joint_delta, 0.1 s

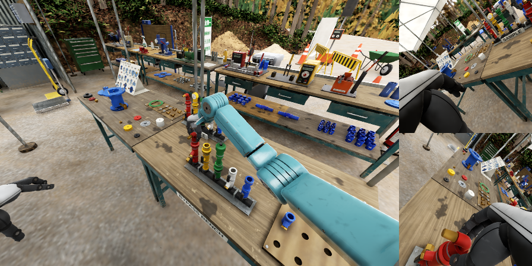R joints 63 3 -33 63 30 -76 5, 645 -63 205, 0 1 -100, 91 42 0, 30, tips 15 25 125, 24 69 126, 6 70 125. L joints 102 111 -110 139 46 -38 41, 373 389 230, 26 -2 -97, -96 10 -26, 96, tips 15 12 123, 21 -106 124, 4 -106 125. Torso joints 367. Base. Head -8 38. Camera 134 -12 620, 78 -11 -61, -14 -99 0

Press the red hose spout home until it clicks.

R497500499497499506499489t500506500i500493500m500494500 L500500499500499500501500 B500500500 E500500
